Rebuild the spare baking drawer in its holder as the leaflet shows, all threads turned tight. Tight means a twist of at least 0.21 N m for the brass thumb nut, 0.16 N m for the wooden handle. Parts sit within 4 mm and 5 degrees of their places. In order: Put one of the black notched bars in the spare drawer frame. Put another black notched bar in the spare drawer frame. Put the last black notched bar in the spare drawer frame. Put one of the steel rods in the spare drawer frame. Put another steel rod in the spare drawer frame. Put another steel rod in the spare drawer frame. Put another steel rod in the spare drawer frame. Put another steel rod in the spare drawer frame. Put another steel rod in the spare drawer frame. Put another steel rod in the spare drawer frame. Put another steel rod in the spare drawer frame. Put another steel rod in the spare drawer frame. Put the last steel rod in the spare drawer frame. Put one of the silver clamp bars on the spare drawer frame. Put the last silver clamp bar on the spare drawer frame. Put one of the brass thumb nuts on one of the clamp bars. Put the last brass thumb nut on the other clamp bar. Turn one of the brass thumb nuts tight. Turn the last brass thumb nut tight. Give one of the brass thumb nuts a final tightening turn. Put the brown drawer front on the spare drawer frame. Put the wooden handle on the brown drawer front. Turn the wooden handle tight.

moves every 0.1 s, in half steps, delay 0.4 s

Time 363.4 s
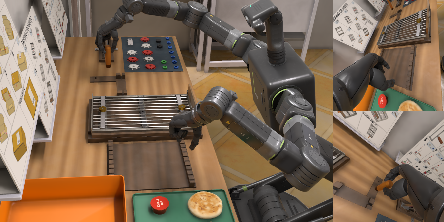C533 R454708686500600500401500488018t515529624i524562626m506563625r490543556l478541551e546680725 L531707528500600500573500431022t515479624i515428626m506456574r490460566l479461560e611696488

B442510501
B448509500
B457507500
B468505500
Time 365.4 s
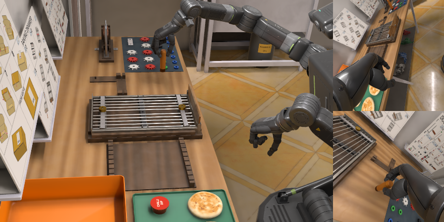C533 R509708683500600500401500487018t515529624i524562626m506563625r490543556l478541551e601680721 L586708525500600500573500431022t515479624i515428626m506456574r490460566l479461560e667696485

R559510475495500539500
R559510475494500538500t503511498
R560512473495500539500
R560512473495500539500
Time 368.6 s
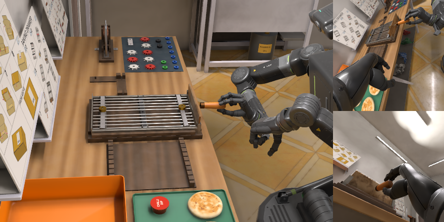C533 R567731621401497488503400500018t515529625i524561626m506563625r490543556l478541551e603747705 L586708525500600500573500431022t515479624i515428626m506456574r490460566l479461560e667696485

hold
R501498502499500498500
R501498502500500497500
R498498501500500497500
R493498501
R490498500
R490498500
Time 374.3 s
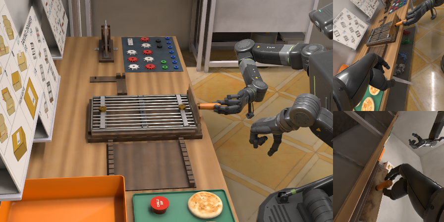C533 R562731621401500488512486402021t515528625i524564626m506564625r490541566l479539560e606724728 L587708525500600500573500431022t515479624i515428626m506456574r490460566l479461560e667696485

R501498502383502490500t503516495m499494497
R503498500386502490500t503515496r500500497e518594410
R503498500385502488500t504515496i498492498m500495498r500500497l501500497
R503498500383500490500i498491497e521576390
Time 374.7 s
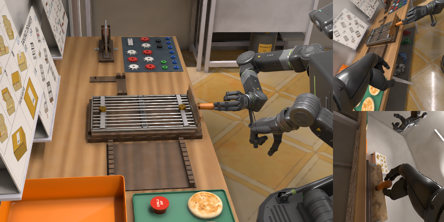C533 R562731621401501488509438422020t514528624i524563626m507563625r490541566l479539560e611740725 L587708525500600500573500431022t515479624i515428626m506456574r490460566l479461560e667696485

R504498502383502490500r500500497
R504498502385502488500r500500497l500500498e525552382
R504498502385502486500
R504496502386500487500r500501497l500501498
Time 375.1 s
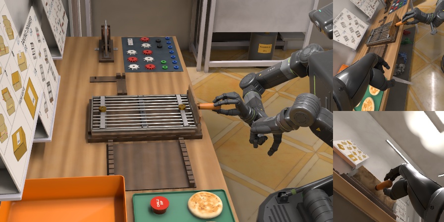C533 R562731621401501487500400492017t513530624i525562626m506562625r490541562l479539556e616760708 L587708525500600500573500431022t515479624i515428626m506456574r490460566l479461560e667696485

R502498503386502487500e532522389
R502498503383502487500e525510395
R502498503383502487500t505512497i498492498m500496499r499501499l500501499e495488418
R502498503392500488500t503508498i498495498m500498499e468472449
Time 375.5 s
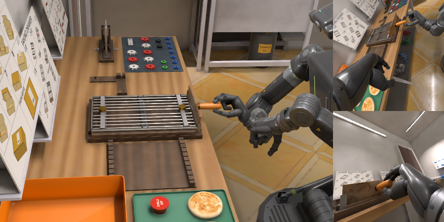C533 R562731620401500487491427568017t513530624i525562626m506562625r490540559l479539553e622771685 L587708525500600500573500431022t515479624i515428626m506456574r490460566l479461560e667696485

R501496502430500491500t501503500i499498500m500499500r500500499e468474475
R501496502475500497500t499500500i500500499m500501500r501499500l500499501
R501496502532500503500t500499500i500501500m500501500
R501498502577500508500t500498500i500502500m500502500e503508536
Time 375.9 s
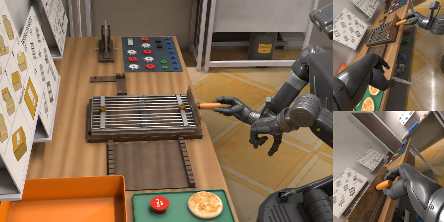C533 R562732620401500487487502599017t514530624i525562626m506562625r490541557l479540552e626773665 L587708525500600500573500431022t515479624i515428626m506456574r490460566l479461560e666696485

R500500503600500511500t500498500i500502500m500503500e533528540
R502500503603500511500t500496500i500506500m500505500r500500501l501500501e533526553
R504498502604500513500t501497500m500505500r499499504l500500502
R503496500604500513500t501498500i499503500l500499505
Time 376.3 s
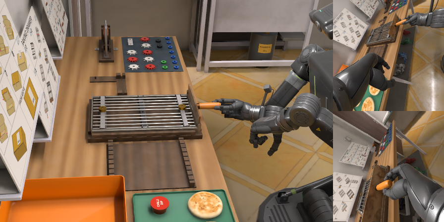C533 R562731620401500488488523596020t513528625i525564626m506563625r491541557l478540552e621770664 L587708525500600500573500431022t515479624i515428626m506456574r490460566l479461560e666696485

R501498502604500513500t501500500r499500506e472474601
R501498502603500511500
R501500502603500511500r500501503l501500502e473454605
R501498502603498511500r500500502l501500502
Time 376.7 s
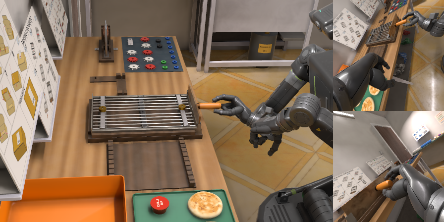C533 R562731621401500488489453587029t514524625i525569626m506568625r491540558l479540553e625774676 L587708525500600500573500431022t515479624i515428626m506456574r490460566l479461560e666696485

R501498502604498513500r500500502
R502498503603498511500l500500501e479430597
R501498502603500511500
R501498502603500511500e482416578
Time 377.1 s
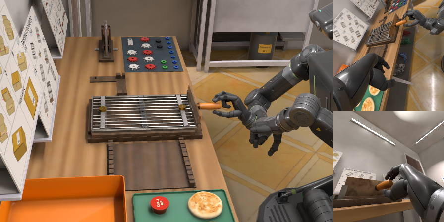C533 R562731620401500488496405531030t514524624i524569626m506569625r490540564l478539558e619767696 L587708525500600500573500431022t515479624i515428626m506456574r490460566l479461560e667696485

R501498502603498511500
R501496502604498510500e475400555
R503496500604498510500
R503496500596498509500t501503500i500496500m500498500e460388521
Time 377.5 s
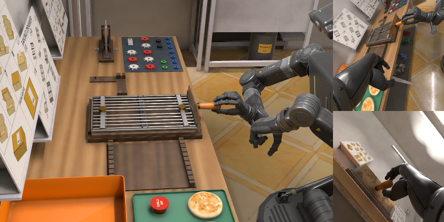C533 R562731621401500488505409458030t514524624i524569626m506569625r490540566l479539559e615753716 L587708525500600500573500431022t515479624i515428626m506456574r490460566l479461560e667696485

R502498503559498505500t501506500i500494500m500495500
R502498503521500501500i500494500
R501500502500500500500t500505500i500493500m500495500
Rt500499500i500493500m500495500
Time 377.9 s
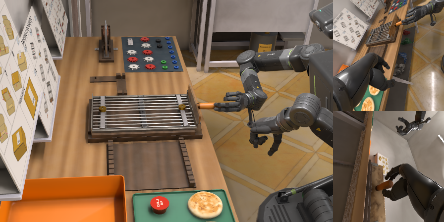C533 R562731620401500488511463408030t514524624i524569626m506569625r490540566l479539559e610734727 L587708525500600500573500431022t515479624i515428626m506456574r490460566l479461560e667696485

R501496502t500502499i500498499m501500500
Rt501508498i499497499m500498499r500500499
Rt501515496i499496498m500497498r500500497l501500498
Rt501513497
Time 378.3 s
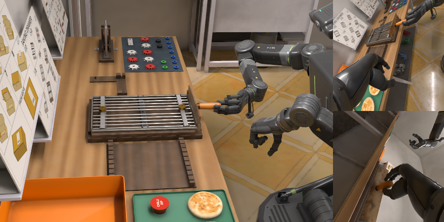C533 R562731621401500488512488402021t515528625i524563626m506565625r490540566l479539559e607725729 L587708525500600500573500431022t515479624i515428626m506456574r490460566l479461560e667696485

Ri499494498m500495498r500500497l501501497
R503498500475500497500r500500497l501500497
R503498500431500493500e530584489
R501500502397500489500t502512497r500500497l500500498e539616472
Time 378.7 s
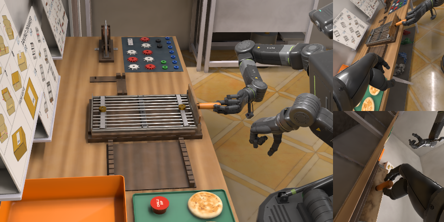C533 R562731621401500488512487402019t515529624i524562626m506564625r490540564l479539558e607725729 L587708525500600500573500431022t515479624i515428626m506456574r490460566l479461560e667696485

R501498502387500489500t502513497i498493498m500494498l500500498
R501498502385500488500t503515496r500501497l500500498e530608434
R502498503382502488500i498492498m500493498l500501498
R502498503382502488500r500501498e521588403
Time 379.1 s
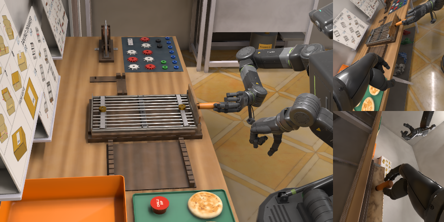C533 R562731620401500488511457410018t514529624i524561626m506564625r490540561l479539555e609732728 L587708525500600500573500431022t515479624i515428626m506456574r490460566l479461560e667696485

R502498503385502488500m499493497r500501498l500501499
R501498502386502490500i499492497l500501499e521568387
R502500503385502488500
R502498503383502487500r499501499l500501499e525546379
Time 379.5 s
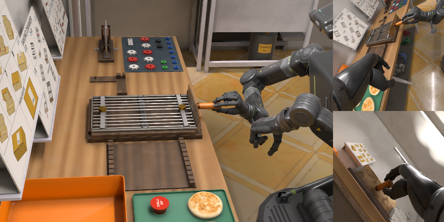C533 R562731620401501487503404472018t515530624i524562626m506564625r490541558l479540553e616755716 L587708525500600500573500431022t515479624i515428626m506456574r490460566l479461560e667696485

R502498503385502486500
R501498502385502486500
R502498503386500487500e529514391
R502498503386500487500e496490417
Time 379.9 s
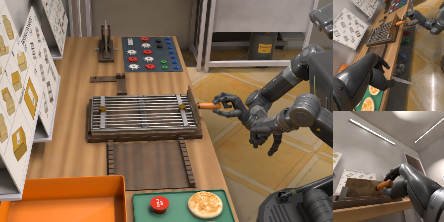C533 R562731620401500487494414551018t515530624i524561626m505563625r490542556l478541551e622769693 L587708525500600500573500431022t515479624i515428626m506456574r490460566l479461560e667696485

R501498502386500487500e463472443
R501498502410502489500t501508498i499496499m500497499e459470466
R503498500449500494500t500499500i500499500m500499500e475480484
R501496502504500499500i500501500m500501500
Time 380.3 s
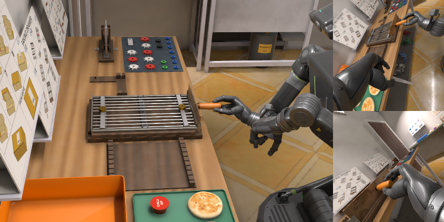C533 R562731621401500487487481597018t515530624i524561625m505563625r490542556l478541551e628775670 L587708525500600500573500431022t515479624i515428626m506456574r490460566l479461560e666696485

R501498502558500506500t500498500i500501500m500501500e506508524
R501498502591500510500t500498500i500502500m500502500e536528530
R501498502605500512500t500497500i500503500m500503500e538530546
R501498502607500513500t500496500i499506500m500505500r500500503l500500502
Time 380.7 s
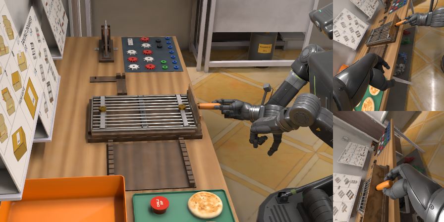C533 R562731621401500488488533594020t515529625i525562626m505564625r490542556l478541551e622770662 L587708525500600500573500431022t515479624i515428626m506456574r490460566l479461560e666696485

R503498500604500513500t500497500m501503500r500499504l500499503
R501498502604500513500t500499500r500498507l501498506e470478602
R501498502603498511500
R502498503603498511500r500500504l500500503
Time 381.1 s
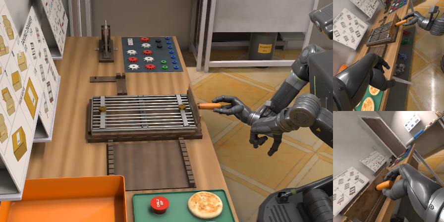C533 R562731620401501488488470595025t515526625i525565626m505567625r490542556l478541551e626774669 L587708525500600500573500431022t515479624i515428626m506456574r490460566l479461560e666696485

R502498503603500511500r500500502l500500502e474450604
R501498502601500513500r500500502
R501498502603498511500l501499502
R501498502604498510500r500500502e481426593
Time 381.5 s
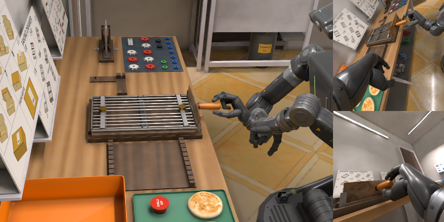C533 R562731620401501488493412548030t515524625i524569626m506569625r490540563l478539557e621770689 L586708525500600500573500431022t515479624i515428626m506456574r490460566l479461560e666696485

R501496502603498511500
R501496502604498513500e479410574
R502498503600498511500
R501498502601498510500e470398546
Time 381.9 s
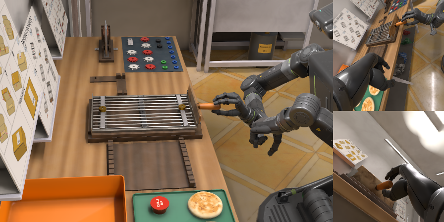C533 R562732621401501488502403476030t515524625i524570626m506569625r490541565l478539559e617759710 L587708525500600500573500431022t515479624i515428626m506456574r490460566l479461560e667696485

R503498500601498510500
R503496500579498510500t500506500i500493500m500495500
hold
R502498503504500499500t500506500i500493499m500495500
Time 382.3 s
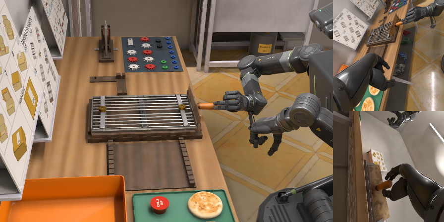C533 R562732621401500488510446416030t515524625i524570626m506569625r490541566l479539559e613742725 L587708525500600500573500431022t515479624i515428626m506456574r490460566l479461560e667696485

R502498503493500498500t500500499i500493499m500495500
R501498502469500496500i500498499m500495500e510530497
R500498500428502492500m500497500
R500498503397502489500t501509499i499498499m500499499r500500499e538612471
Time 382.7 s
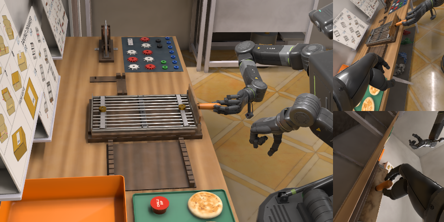C533 R562731620401499487513488402022t515527625i524564626m506565625r490541566l479539559e607725729 L587708525500600500573500431022t515479624i515428626m506456574r490460566l479461560e667696485

R501500504386500487500t502515497i499495499m500498498r500500497l500500498
R502498503386500490500t502518496i499493498m499494497l501500497e530604434
R503500500383500490500i499492498r500500497
R503496500383500490500t503515496r500500497l501501497e518588402
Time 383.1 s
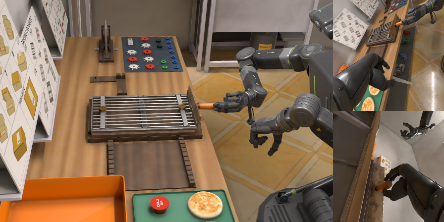C533 R562731620401501488510455411021t514526624i524562625m506561626r490541566l479539559e609733728 L587708525500600500573500431022t515479624i515428626m506456574r490460566l479461560e667696485

R503498500385502488500
R503498500385502488500r500500497l500500498e522568384
R504498502383502487500t504514496i498491497r500501497l500500498
R504496502382502488500e527546378
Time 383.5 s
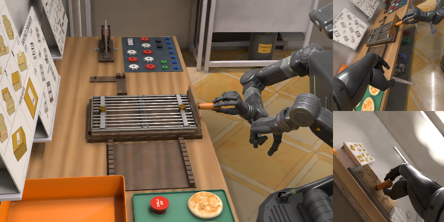C533 R561731621401501487503404472018t513530624i524562626m506562625r490540563l479539557e616755715 L587708525500600500573500431022t515479624i515428626m506456574r490460566l479461560e667696485

R502498503383502487500r500501497l500501498
R501498502385502488500
R502498503383502487500e531514390
R502498503386502487500t504510497i498494498m500496498r500501498l500501499e499490414
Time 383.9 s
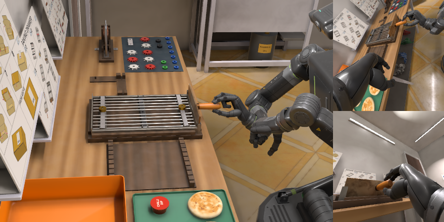C533 R562731620401500487493414551018t514530624i524562626m506562625r490541559l479540554e621769693 L587708525500600500573500431022t515479624i515428626m506456574r490460566l479461560e667696485

R502498503386500487500l500501499e466472443
R502498503407500488500t502505499i499497499m500498499r500500499e459470466
R501498502449500494500t499501500i501500500m500500501r500499501l500499501e473480485
R501496502504500499500t499500500i501501500m500501500l500499501
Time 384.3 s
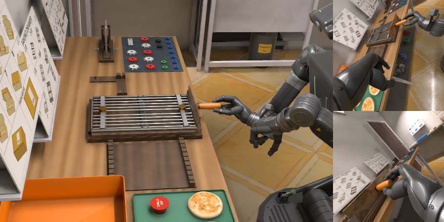C533 R562731620401500487488481597018t514529624i524562626m506562625r490541557l478540552e628775670 L587708525500600500573500431022t515479624i515428626m506456574r490460566l479461560e666696485

R502496503558500506500t500499500i500502500m500502500e503506523
R500498503591500510500t500498500i500502500m500503500e535528531
R501500502603500511500t500498500i500503500m500503500e537528545
R503500500607500513500t500496500i500505500m500505500r500500502l501499502
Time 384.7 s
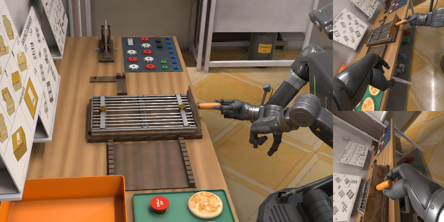C533 R561731620401500487488533594020t514528624i524563626m506562625r490541557l478541552e622770662 L587708525500600500573500431022t515479624i515428626m506456574r490460566l479461560e666696485

R503498500604500513500t501497500r500501504l501499504
R501498502604500513500t501499500m501503500r500499505l501499503
R501498502604500513500i499501500e470470605
R502498503603500511500r500500502l500500502
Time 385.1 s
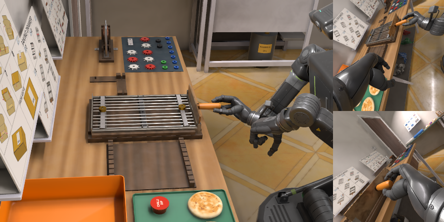C533 R561731620401501487488470595025t514526624i525566626m506566625r490541557l478540552e626774669 L587708525500600500573500431022t515479624i515428626m506456574r490460566l479461560e666696485

R502498503604500513500r500500502e473450605
R501498502603498511500r500500502
R501498502603498511500r500500502l500500502e479432600
R501498502603498511500r500500502
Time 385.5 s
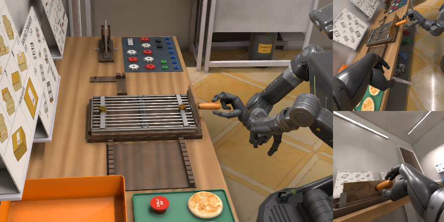C533 R561731620401500488494412548030t515524624i524569626m506569625r490540562l479539556e621770688 L587708525500600500573500431022t515479624i515428626m506456574r490460566l479461560e666696485

R501498502603500511500e481418583
R501498502603500511500l501500501
R501496502604498510500e477406561
R501496502601498510500e470396546
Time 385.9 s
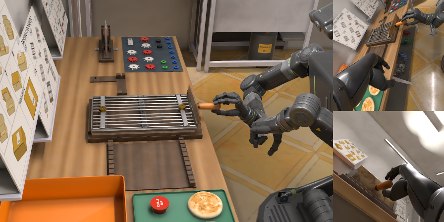C533 R562731620401500488503403476030t515524624i523570626m507569625r490541565l478539558e616759710 L587708525500600500573500431022t515479624i515428626m506456574r490460566l479461560e667696485

R503496500603498511500
R504496502579498507500t500505500i500494500m500495500
hold
R501500502507500499500t500505500i500494500m500495500
